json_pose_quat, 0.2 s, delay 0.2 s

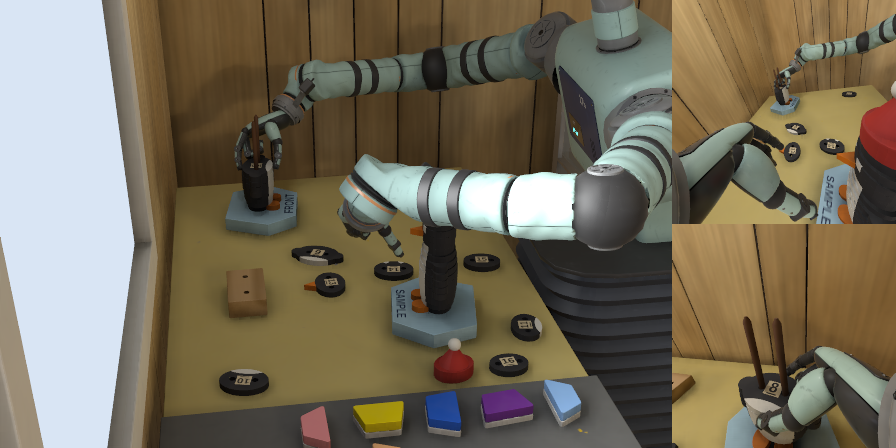R 662 -219 105, 6 75 -66, 99 -10 -2, 36, tips 13 7 105, 13 73 105, 6 38 53. L 490 197 152, -39 -32 -87, -64 77 0, 50, tips 13 3 104, 13 -82 105, 5 -37 62. Base. Camera 625 1424 805, -6 -89 -45, -100 8 -2
{"right": {"position": [0.662, -0.219, 0.105], "rotation": [0.283, -0.678, -0.609, -0.298], "gripper": 0.036, "thumb": [0.013, 0.007, 0.105], "index": [0.013, 0.073, 0.105], "middle": [0.006, 0.038, 0.053]}, "left": {"position": [0.490, 0.197, 0.152], "rotation": [0.244, 0.328, -0.909, 0.087], "gripper": 0.050, "thumb": [0.013, 0.003, 0.104], "index": [0.013, -0.082, 0.105], "middle": [0.005, -0.037, 0.062]}, "base": [0.000, 0.000, 0.000]}

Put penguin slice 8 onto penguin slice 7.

{"right": {"position": [0.662, -0.237, 0.119], "gripper": 0.045, "thumb": [0.013, -0.002, 0.105], "index": [0.013, 0.080, 0.105], "middle": [0.006, 0.037, 0.055]}, "left": {"position": [0.491, 0.197, 0.152], "middle": [0.005, -0.037, 0.061]}}
